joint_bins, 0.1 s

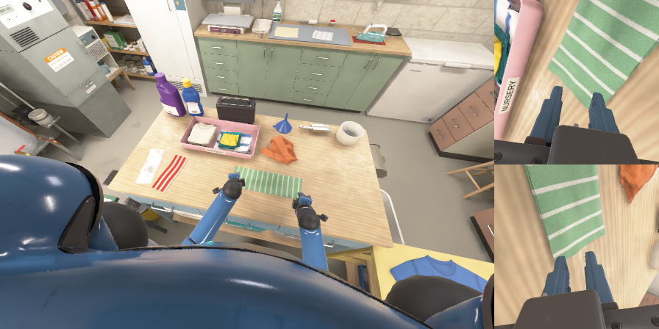R joints -10 -23 113 -11 -45 -74, 444 -182 61, 72 -1 -70, 70 -2 72, 22. L joints -20 -14 112 -20 -65 -48, 468 149 76, 61 10 -78, -74 -29 -61, 34. Torso joints 840. Base. Camera 98 15 851, 52 11 -85, 21 -98 0

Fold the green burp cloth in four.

128 128 128 128 128 128 60 124 135 125 127 115 142 104 128 128 128 128
